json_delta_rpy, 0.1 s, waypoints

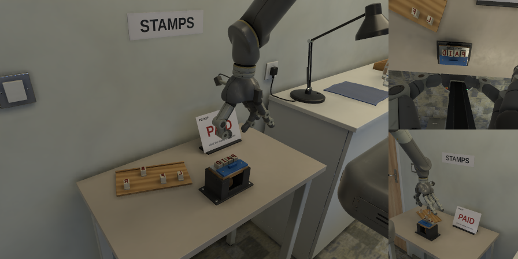R 488 91 215, 0 2 -100, 2 -100 -2, 46, tips 0 -36 158, 30 125 157, 0 33 160, -30 122 159. Base. Camera 0 613 599, 71 -53 -47, -59 -81 2

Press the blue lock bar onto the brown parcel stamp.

{"done": true}
